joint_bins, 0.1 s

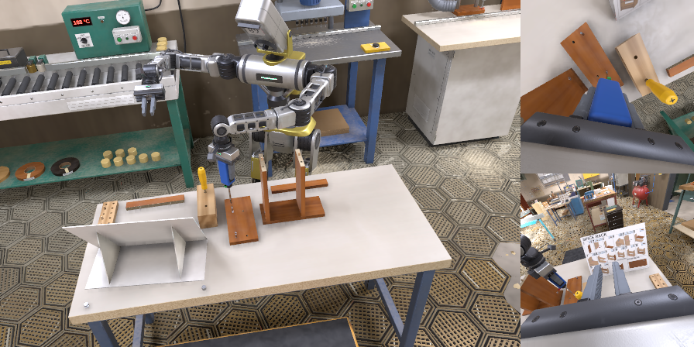R joints 79 90 -63 114 -82 35 -1, 504 -336 415, 84 41 -36, 43 -90 0, 20. L joints 90 2 -87 56 -91 92 40, 533 -13 220, 0 -1 -100, -25 -97 1, 42. Torso joints 460. Base. Camera 1614 657 1194, -71 -35 -62, -39 92 -7

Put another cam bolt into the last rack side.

128 128 128 128 128 128 128 45 127 128 127 128 127 127 128 74 128 128 128 128
